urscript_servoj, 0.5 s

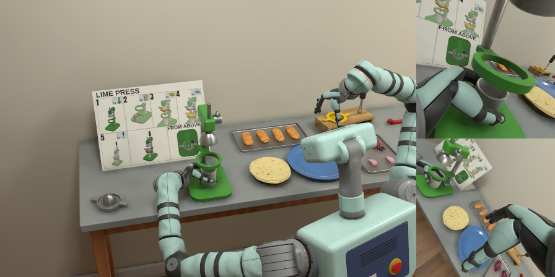R joints 155 74 -69 109 -120 137 -159, 379 -142 338, 0 0 -100, 100 0 0, 81, tips 13 -10 103, 18 89 104, 3 90 105. L joints 60 48 -16 83 125 -71 47, 631 135 58, -27 -87 -40, -95 30 -1, 62, tips 13 -2 104, 18 -77 105, 3 -77 105. Torso joints 123. Base. Camera -548 852 1103, 72 -43 -54, -51 -86 0
servoj([2.7100, 1.2983, -1.2017, 1.9072, -2.0879, 2.3826, -2.7667]) # right
rq_move(0) # right
set_thumb([0.013, -0.010, 0.103]) # right
set_index([0.018, 0.089, 0.104]) # right
set_middle([0.003, 0.090, 0.105]) # right
servoj([1.0546, 0.8411, -0.2738, 1.4565, 2.1790, -1.2352, 0.8240]) # left
rq_move(58) # left
set_thumb([0.013, -0.002, 0.104]) # left
set_index([0.018, -0.077, 0.105]) # left
set_middle([0.003, -0.077, 0.105]) # left
set_torso([0.123])
set_base([0.000, 0.000, 0.0000])

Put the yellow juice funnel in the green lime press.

servoj([1.0632, 0.8566, -0.2565, 1.4078, 2.2280, -1.2789, 0.7965]) # left
rq_move(47) # left
set_thumb([0.013, 0.000, 0.104]) # left
set_index([0.018, -0.078, 0.105]) # left
set_middle([0.003, -0.078, 0.105]) # left
set_base([0.000, 0.000, 0.0001])
